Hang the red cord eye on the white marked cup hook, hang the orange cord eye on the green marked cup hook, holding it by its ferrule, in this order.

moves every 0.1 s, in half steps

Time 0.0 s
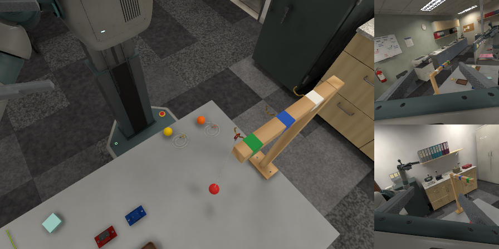C559 R442563326594516531522544413128e359634297 L578548421478507403404514523128e577626498

R497498501 L497498501
R501498503
R508496502499502502500
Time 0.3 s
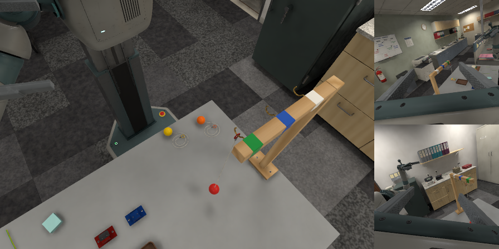C559 R442563326594516531522544413128e359634297 L578548421478507403404514523128e577626498

R531492503498504508500
R560486503498506514500
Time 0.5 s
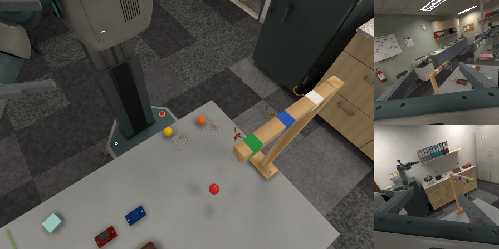C559 R444563326594517531521544413128e359632296 L578548421478508403404514523128e577625498

R590486501496512522500
R609488497495518526500e536376442
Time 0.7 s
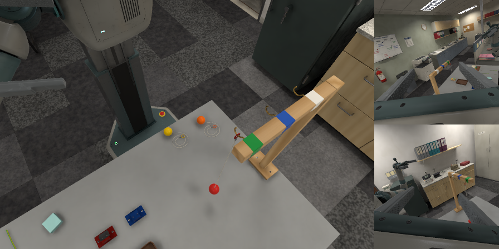C559 R451562326593522529516544412128e360625292 L578548421478508403404514523128e577625498

R620496493493526530500e563370439
R620504487495530531500
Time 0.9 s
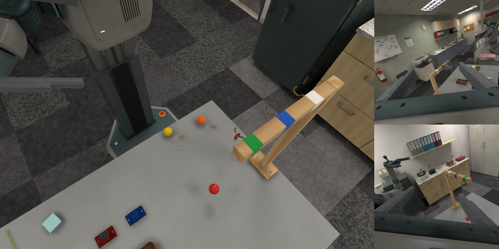C559 R460561325592531523508544410128e364614287 L578548421478508403404514523128e577625498

R617514485495536531500
R608520481495538531500 L497498503
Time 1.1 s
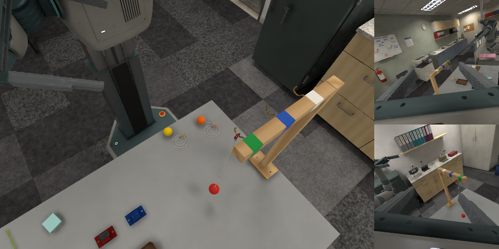C559 R470562324591539514496543410128e371604283 L578548421478508403404513523128e577625498

R600526484493542530500
R591528489491542529500
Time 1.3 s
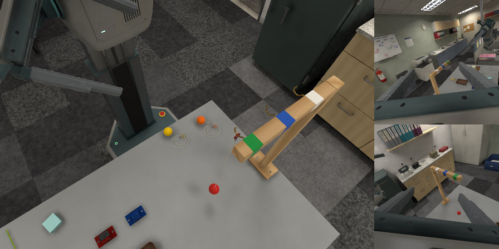C559 R479564322588547504482541410128e380596280 L578548421478508403404514523128e577625498

R588530496489542528500
R584534503488544525500e632402501
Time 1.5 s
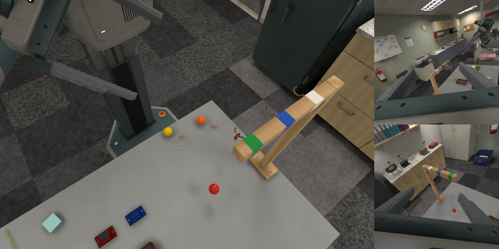C559 R486567322584554493469536412128e391588279 L578548421478508403404514523128e577625498

R583538512486544522500e624390513
R582544518480544519500e615378522
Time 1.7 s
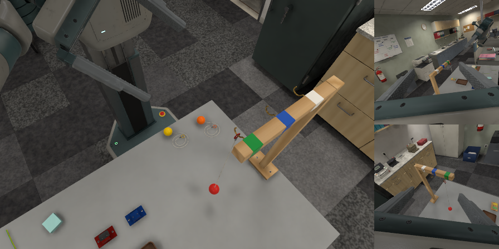C559 R493570322578560482456531415128e401580279 L578548421478508403404513523128e577625498

R581552524476544513460e612370534
R582566529473542510460e616374544
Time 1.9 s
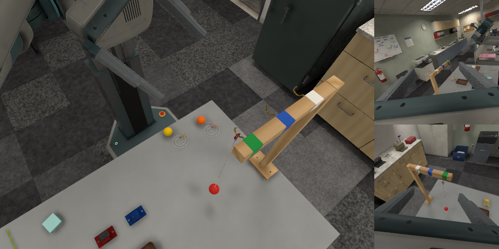C559 R500574324572562469445524420128e410570281 L578548421478508403404513523128e577625498

R578582527471538502460e616386555
R573598523470532499460e614406559
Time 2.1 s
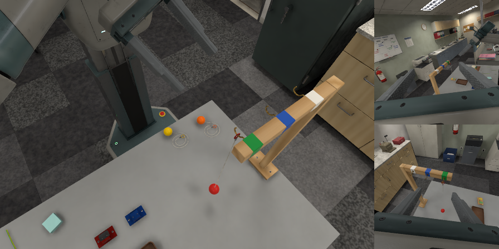C559 R507580326567561457436517425088e419560285 L578548421478507403404514523128e577625498

R563612511469524495460e606428562
R553622500468520492460e602444560
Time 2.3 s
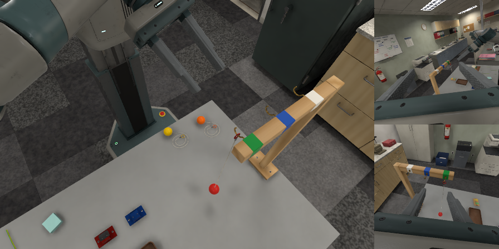C559 R513589327563556446430511429049e428553290 L578548421478507403404513523128e577625498

R541622483468516488478e597456562
R528614467465516484500e597462567
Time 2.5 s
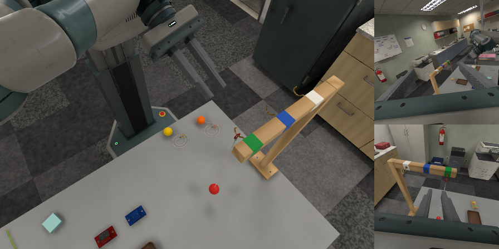C559 R517599327562549438427506432027e436549295 L578548421478508403404513523128e577625498

R517592453462516482500e595468570
R510560445459514479500e588478567
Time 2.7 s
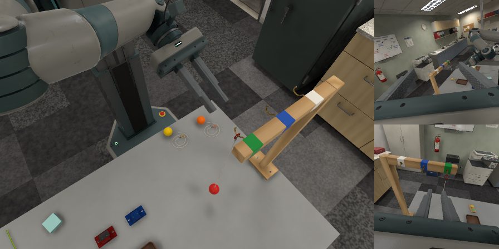C559 R520607323561540431424503435027e444547300 L578548421478508403404513523128e577625498

R504528447460512477500e578482564
R502502453463510476500e567482559
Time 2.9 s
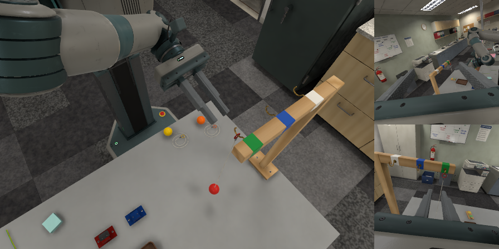C559 R520611318560528425422501438027e450545305 L578548421478508403404513523128e577625498

R500488462469508477500e555484552
R497482472473506481500e541492536
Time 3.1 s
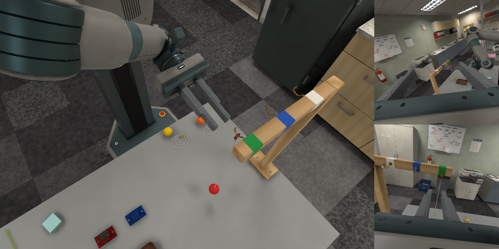C559 R521610315560516421420500440027e455543310 L578548421478508403404513523128e577625498

R497482483483504485500e527500523
R498488490489502491500
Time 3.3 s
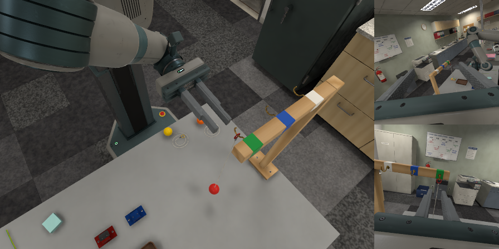C559 R521609313559509420420500440027e457543312 L578548421478507403404513523128e577625498

R496492494
hold
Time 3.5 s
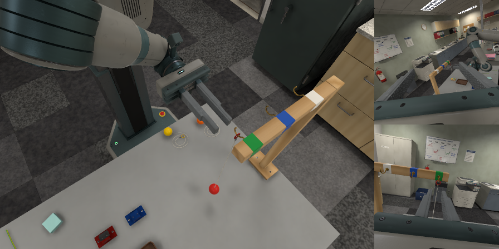C559 R521608313559506420420500441027e458543312 L578548421478507403404513523128e577625498

hold
hold
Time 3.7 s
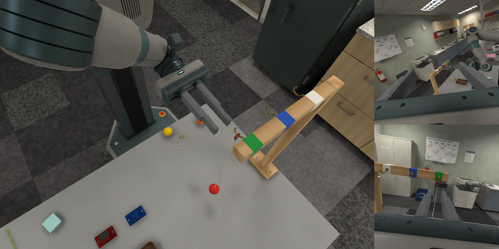C559 R521608312559506420419500441027e458543312 L578548421478507403404514523128e577625498

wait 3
R495498502
R493498501
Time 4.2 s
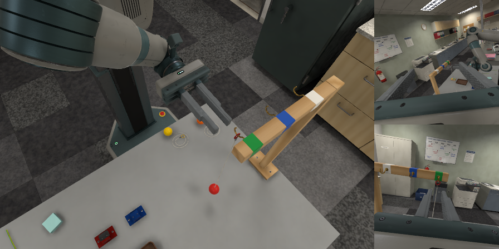C559 R521608312559506420419500441027e458543312 L578548421478507403404513523128e577625498

hold
hold
hold
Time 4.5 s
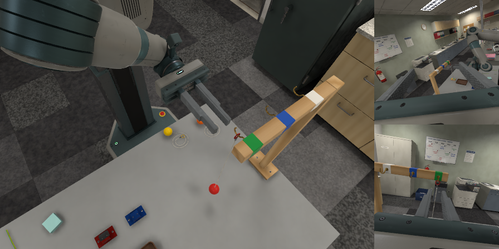C559 R520608313559506420419500441027e458543312 L578548421478507403404513523128e577625498

R500498496
R505498489
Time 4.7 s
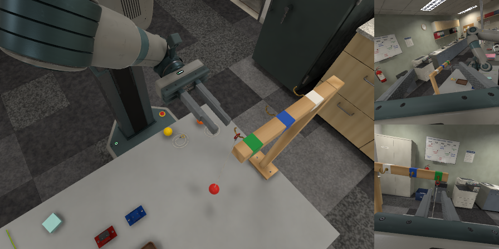C559 R521608312559506420419500441027e458543312 L578548421478507403404513523128e577625498

R512496479498500499500
R519498469
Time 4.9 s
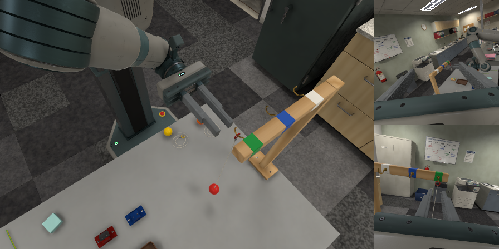C559 R522608311559505420419500441027e457543312 L578548421478507403404513523128e577625498

R523498464
R524498463
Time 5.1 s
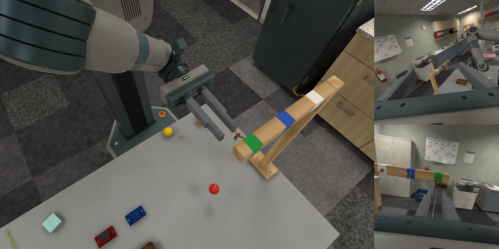C559 R524608307559505419419500441027e456543311 L578548421478507403404513523128e577625498

R519498469e491494496
R515498476
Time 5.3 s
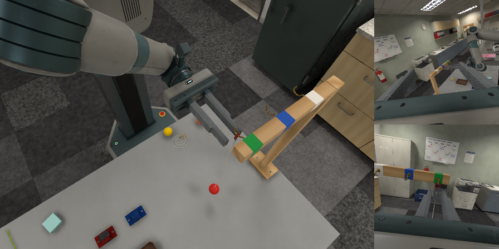C559 R526608305559505419419500441027e455543310 L578548421478508403404513523128e577625498

R508498486
R503498493
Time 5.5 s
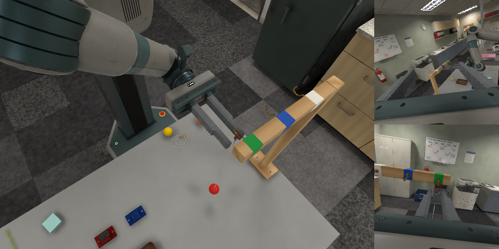C559 R527608304559505419419500441027e455543310 L578548421478507403404513523128e577625498

hold
hold
hold
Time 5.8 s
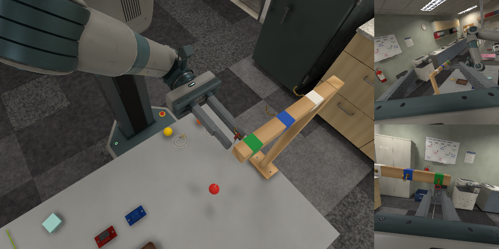C559 R527608303559505420419500441027e455543310 L578548421478507403404513523128e577625498

R496498500500500500474
hold
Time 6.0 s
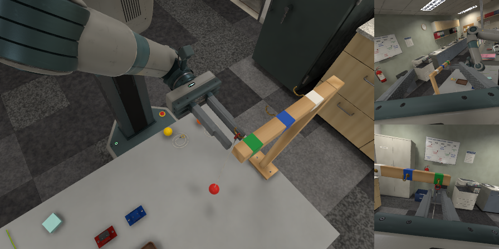C559 R527608303559505420419500441019e455542310 L578548421478507403404513523128e577625498

hold
hold
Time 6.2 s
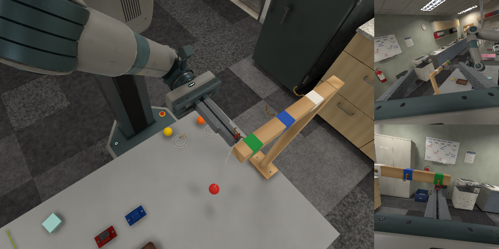C559 R527608303559505420419500441003e455542310 L578548421478507403404514523128e577625498

hold
hold
R495498502505500503500
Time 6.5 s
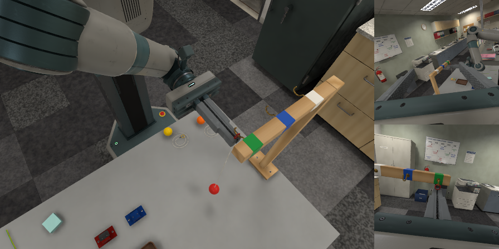C559 R527608303559505420419500441003e455542310 L578548421478507403404513523128e577625498

R495496502511500505500
R493496506521500512500
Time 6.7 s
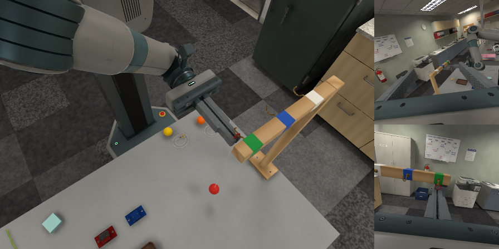C559 R527608303559509420419500441003e454542310 L578548421478507403404513523128e577625498

R492494507532500517500
R491492511541498521500e431450482
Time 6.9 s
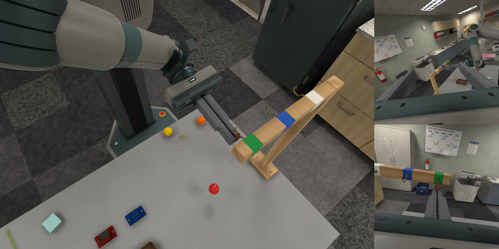C559 R527608304558519421419502441003e450539308 L578548421478507403404513523128e577625498

R490492513545498523500
R489492515546496523500
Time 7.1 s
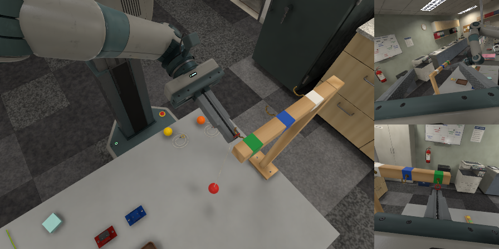C559 R526608305557532424419504441003e444535307 L578548421478507403404514523128e577625498

R489492515546496523500
R489492515548496524500
